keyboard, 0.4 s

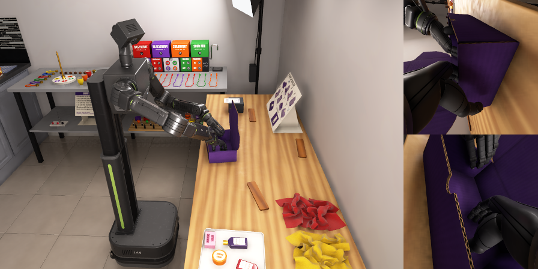R 66 1022 1519, 7 100 -4, 66 -1 75, 42, tips 11 14 104, 17 67 105, 3 70 105, -10 71 102, -23 72 92. L 89 987 1681, 72 69 3, -10 7 99, 31, tips 12 -18 104, 18 -61 105, 4 -62 105, -11 -62 102, -23 -64 91. Base. Camera 1037, -2 51 86, 100 3 0

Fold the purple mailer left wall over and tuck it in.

R> z6 L> a2 r3
